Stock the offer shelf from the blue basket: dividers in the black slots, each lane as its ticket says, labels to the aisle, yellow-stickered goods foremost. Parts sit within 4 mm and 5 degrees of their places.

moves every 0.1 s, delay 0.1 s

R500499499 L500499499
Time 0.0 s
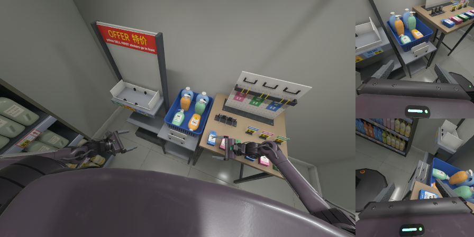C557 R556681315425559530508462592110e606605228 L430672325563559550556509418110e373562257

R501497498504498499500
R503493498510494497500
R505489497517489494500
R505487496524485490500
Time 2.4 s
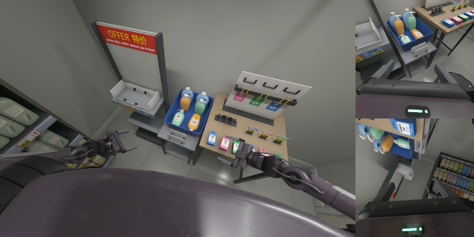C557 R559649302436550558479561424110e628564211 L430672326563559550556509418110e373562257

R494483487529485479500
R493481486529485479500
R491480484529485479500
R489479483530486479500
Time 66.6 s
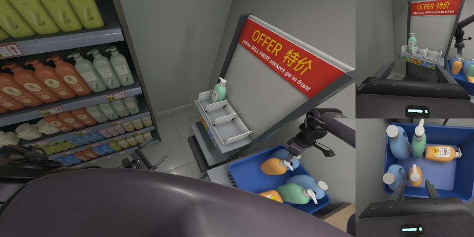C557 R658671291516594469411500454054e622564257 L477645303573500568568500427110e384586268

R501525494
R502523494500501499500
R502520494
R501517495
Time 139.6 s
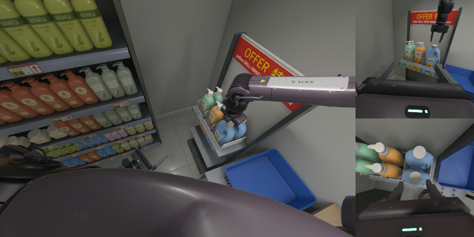C557 R569633333530593520554501416060e600532283 L477645303573500568568500427110e384586268

R456481484e466472514
R456482484e460469512
R459484484499500500500e461471508
R466487486e466475504
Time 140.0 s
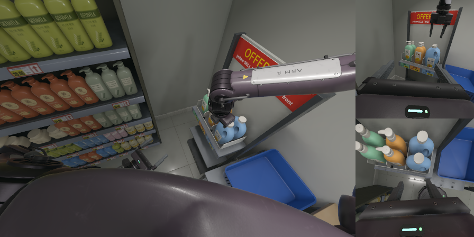C557 R550625327530593520555501416060e584520288 L478645303573500568568499427110e385586268

R478491490e476484502
R489495494
R495497497
R499499498
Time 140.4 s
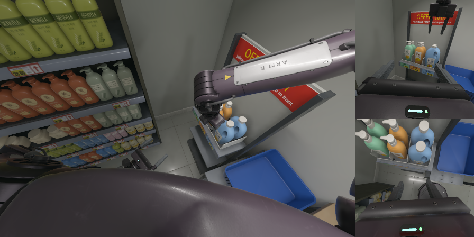C557 R541622323530593520555500416060e578515289 L478646303573500568568499427110e385586268

R500499498
hold
hold
hold
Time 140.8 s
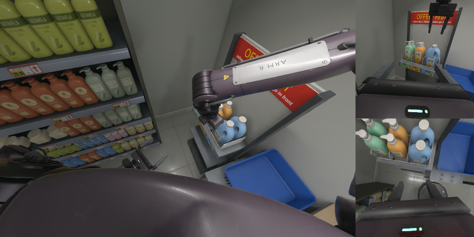C557 R541622323530593520555500416060e577515289 L478645303573500568568500427110e385586268

hold
hold
R502500500
R502500500
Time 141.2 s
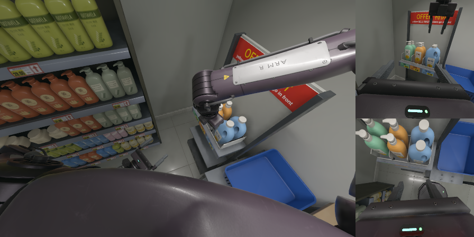C557 R541622323530593520555500416060e577515289 L478646303573500568568500427110e385586268

hold
hold
hold
hold
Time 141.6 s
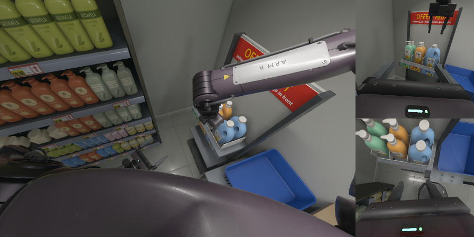C557 R541622323530593520555500416060e577516289 L478646303573500568568500427110e385586268

hold
hold
hold
hold
